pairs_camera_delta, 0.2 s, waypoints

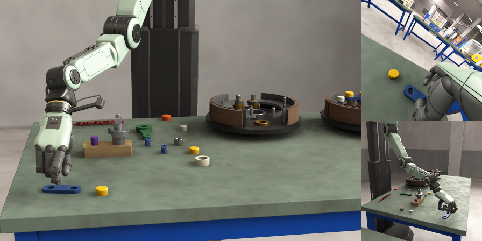R -291 147 1387, -1 97 23, -6 23 -97, 26, tips 22 25 129, 22 88 130, 8 52 90, -13 48 80. Base. Camera 1349, 0 -97 -26

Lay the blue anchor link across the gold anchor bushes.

position x=+0 y=+3 z=+1 grip=+1 thumb thumb_x=+0 thumb_y=+0 thumb_z=+0 index index_x=+0 index_y=+0 index_z=+0 middle middle_x=+0 middle_y=+0 middle_z=+0 ring ring_x=+0 ring_y=+0 ring_z=+0 | base forward=+0 left=+0 turn_left=+0.0
